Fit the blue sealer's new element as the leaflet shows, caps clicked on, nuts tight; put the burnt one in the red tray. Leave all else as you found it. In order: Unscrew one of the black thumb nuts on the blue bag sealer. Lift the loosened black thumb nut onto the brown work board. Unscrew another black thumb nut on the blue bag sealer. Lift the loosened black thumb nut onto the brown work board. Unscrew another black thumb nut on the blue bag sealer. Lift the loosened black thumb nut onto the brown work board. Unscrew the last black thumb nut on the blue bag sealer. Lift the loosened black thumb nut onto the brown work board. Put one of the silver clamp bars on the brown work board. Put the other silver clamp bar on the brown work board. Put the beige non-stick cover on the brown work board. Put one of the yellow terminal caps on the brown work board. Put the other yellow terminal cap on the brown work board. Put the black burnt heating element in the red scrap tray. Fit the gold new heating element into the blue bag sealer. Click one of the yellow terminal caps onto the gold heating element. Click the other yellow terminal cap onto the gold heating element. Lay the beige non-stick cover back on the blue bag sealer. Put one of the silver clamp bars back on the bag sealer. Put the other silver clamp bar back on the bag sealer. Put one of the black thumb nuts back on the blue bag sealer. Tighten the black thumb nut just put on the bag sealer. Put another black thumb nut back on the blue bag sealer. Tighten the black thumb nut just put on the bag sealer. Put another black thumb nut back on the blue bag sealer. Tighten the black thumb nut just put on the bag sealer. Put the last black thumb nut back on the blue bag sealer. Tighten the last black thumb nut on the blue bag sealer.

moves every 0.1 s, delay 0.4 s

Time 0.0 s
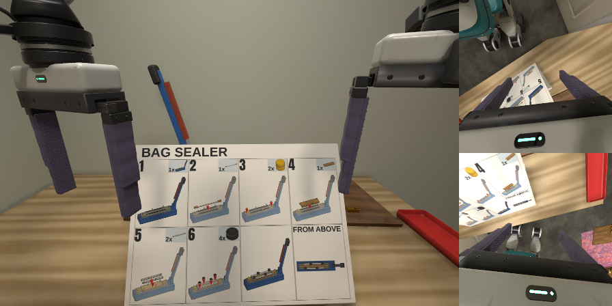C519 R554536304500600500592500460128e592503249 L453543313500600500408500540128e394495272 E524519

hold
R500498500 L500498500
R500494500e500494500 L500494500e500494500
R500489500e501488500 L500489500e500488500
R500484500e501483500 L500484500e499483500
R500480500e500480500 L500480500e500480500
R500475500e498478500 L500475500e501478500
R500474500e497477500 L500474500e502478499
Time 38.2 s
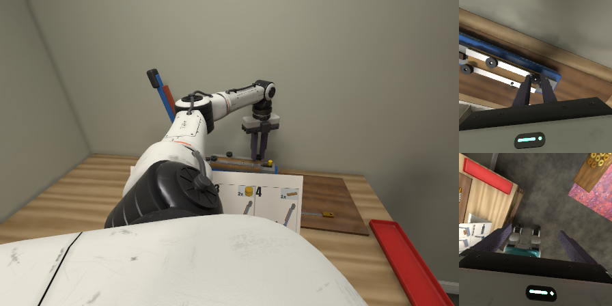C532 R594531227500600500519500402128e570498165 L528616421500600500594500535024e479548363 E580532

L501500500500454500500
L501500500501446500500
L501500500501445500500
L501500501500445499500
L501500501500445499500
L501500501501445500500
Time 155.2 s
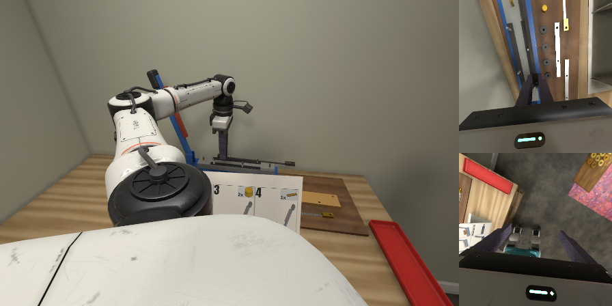C532 R594532227500600500519500402128e570498165 L497610413499600501483501402016e448544354 E580532

L553504468
L552505468
L552505468
L552504468
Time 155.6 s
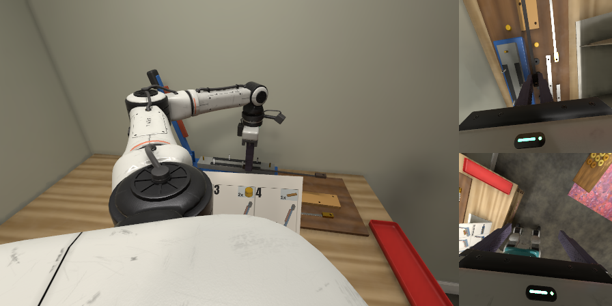C532 R594532227500600500519500402128e570498165 L520613398499600501483500402016e455543358 E580532

L553504468500503499500
L552505469500509499500
L548505471500526499500e541501500
L544504473499544499500e538499498
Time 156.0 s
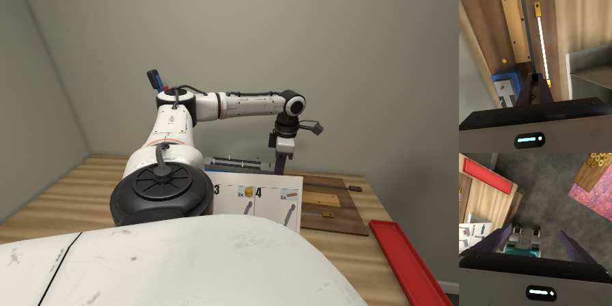C532 R594532227500600500519500402128e570498165 L546615382499600500483500402016e475544363 E580532

L542503475499551499500e538500495
L541503476500552499500e538501493
L541503475500553499500
L542503474500553499500
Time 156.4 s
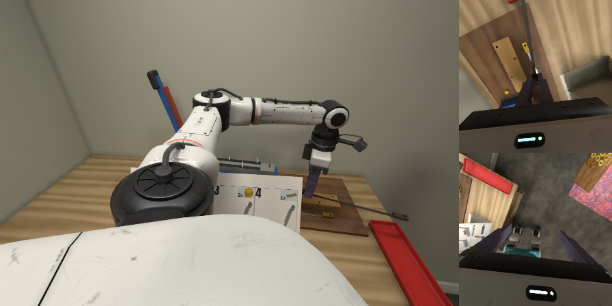C532 R594532227500600500519500402128e570499164 L566618371499600500455500411016e489546363 E580532

L541504474500552499500
L541504474499552499500
L539504472499553499500e536501480
L536504468500553499500e535500478
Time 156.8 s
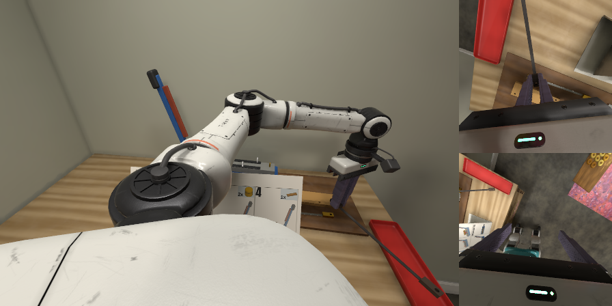C532 R594532227500600500519500402128e570498165 L584619360499600500404499472016e508545360 E580532

L532503464500553499500e533503477
L528503461500553500500e530503476
L522504458500552500500e524503478
L517503455499552500500e520502480
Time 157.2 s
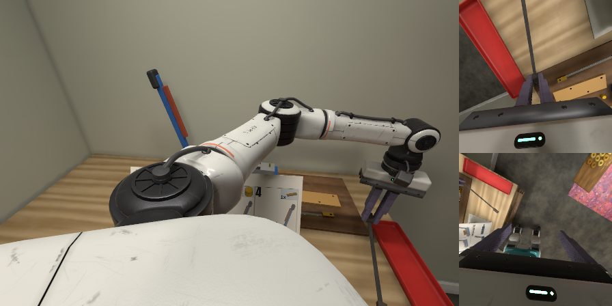C532 R594532227500600500519500402128e570498165 L602621348499600500414499551016e525547352 E580532

L511503453499553500500e515502483
L507503453499552500500e514502484
L502503452499552500500e512500486
L499503451499552500500
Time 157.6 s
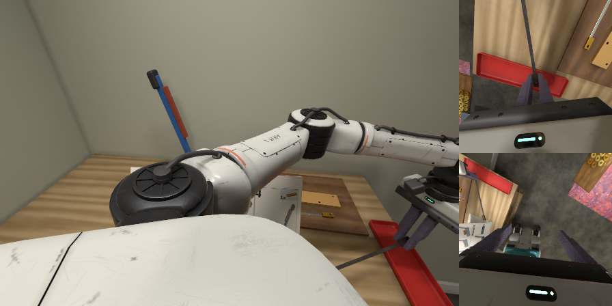C532 R594532227500600500519500402128e570499165 L613623330500600501478499598016e538549342 E580532

L497502451500552501500
L496502452500552501500
L497502454500550500500e513499481
L498504458500546500500
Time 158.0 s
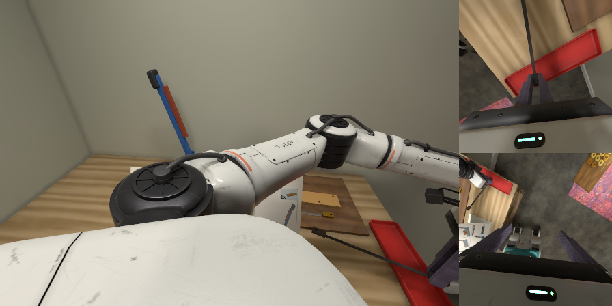C532 R594532227500600500519500402128e570498165 L616624308500600500557500582016e545549335 E580532

L498508471500536500500
L499512486500524501500
L500509496500511500500
L500503499500503500500
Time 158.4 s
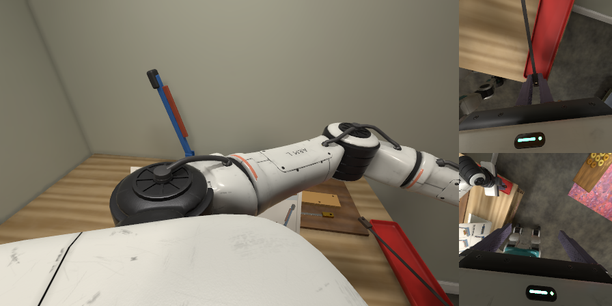C532 R594532227500600500519500402128e570498165 L615625288500600500598500518016e550549327 E580532

hold
hold
L500499501501500499500
hold
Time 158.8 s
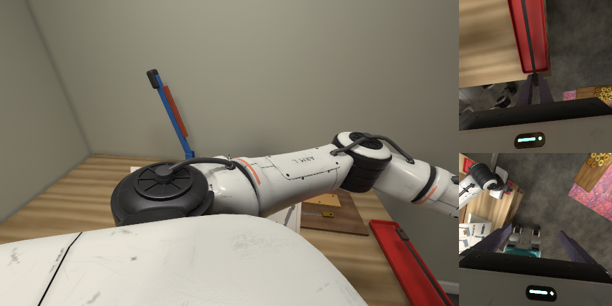C532 R594532227500600500519500402128e570498165 L615629281499600500599501487016e553552322 E580532

hold
L500500500
L500500501
L502502510
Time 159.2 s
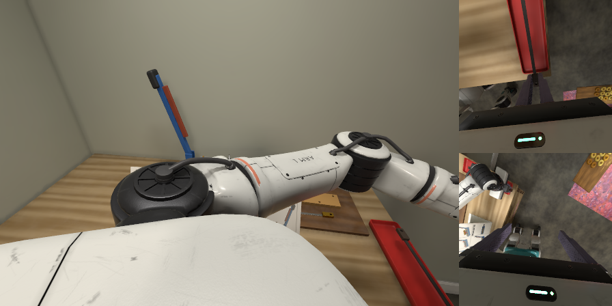C532 R594532227500600500519500402128e570498165 L615629282500600500599500487016e553552323 E580532

L504506520
L504513525
L504519524500499500500
L503523515
L501523505e500508497
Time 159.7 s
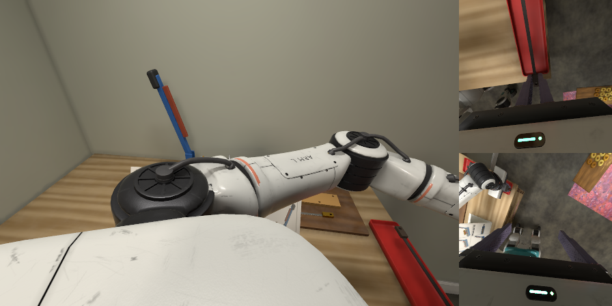C532 R594532227500600500519500402128e570498165 L615630285500600500599500487016e552552324 E580532

L500518500
L500511500501500500514
L500506501
L500502500
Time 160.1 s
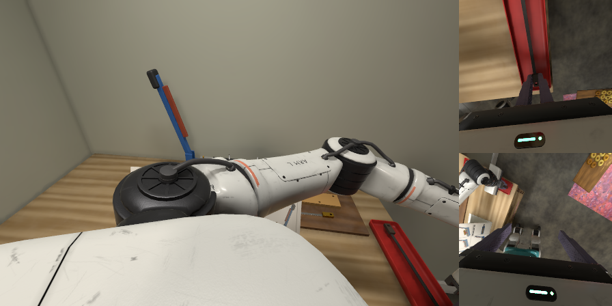C532 R594532227500600500519500402128e570498165 L617639293499600499599501488016e550556325 E580532

hold
hold
L500502500500500500500
hold
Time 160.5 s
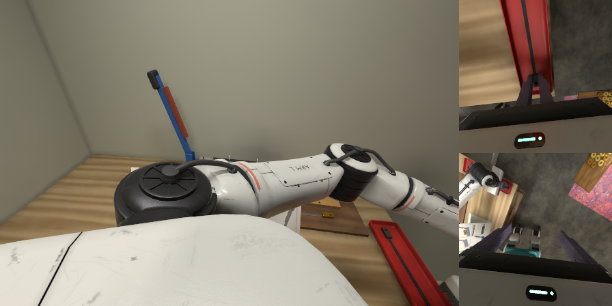C532 R594532227500600500519500402128e571498165 L617643293499600500599501487016e551558324 E580532

hold
L499489502500497500500
L497478506500492500500
L490476523500482500500
L481482541500474501500
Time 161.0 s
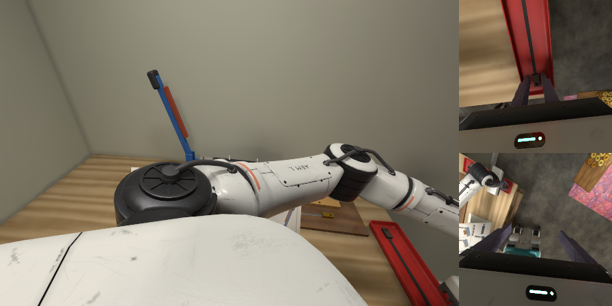C532 R594532227500600500519500402128e571498165 L617643293500600500599500488029e551558324 E580532

L477489553500470501500e471489538
L475494557500469500500
L475496557500469500500
L474497557500469501500
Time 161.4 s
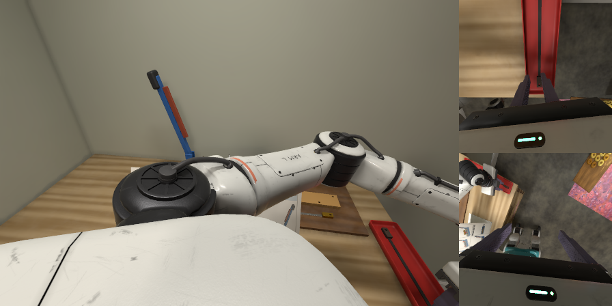C532 R594532227500600500519500402128e570498165 L614635300500600500600500507030e548555330 E580532

L474497557500469501500
L475497557500470501500e467494521
L475497557500470500500e469493518
L475496557500469500500
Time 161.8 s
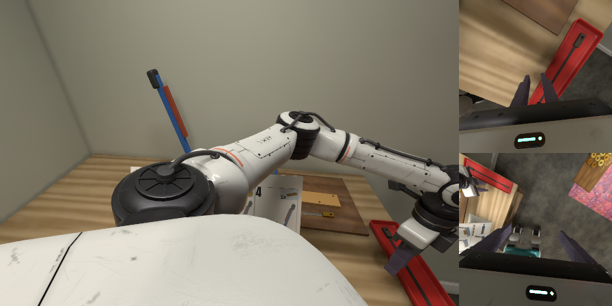C532 R594532227500600500519500402128e570498165 L603632325501600500585499552030e534551346 E580532

L476496555500470501500
L478498551500473501500
L484505536501479500500
L491511520501486500500
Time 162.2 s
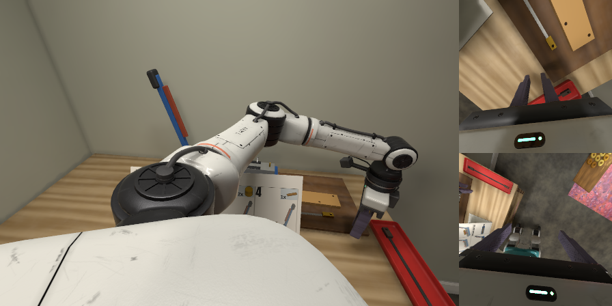C532 R594532227500600500519500402128e570498165 L590630353500600500546500589030e515549357 E580532

L497508509500493500500
hold
L500500500
hold
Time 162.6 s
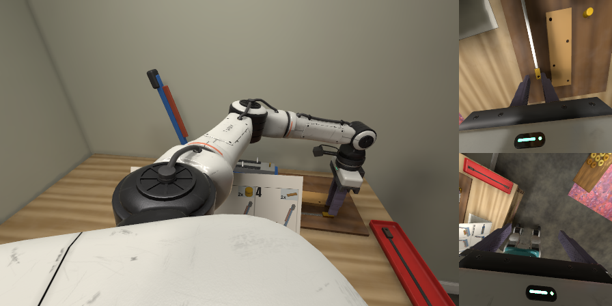C532 R594532227500600500519500402128e570498165 L583631369500600500517500599030e509550359 E580532

hold
hold
L501508499501500500500
L501516499
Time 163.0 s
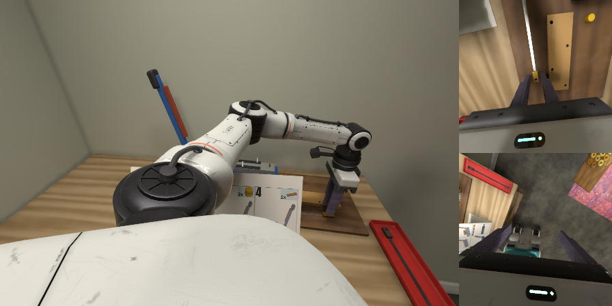C532 R594532227500600500519500402128e570498165 L582632370500600500513500599030e509550359 E580532

L500519500
L500517500
L500510499
L500503500
hold
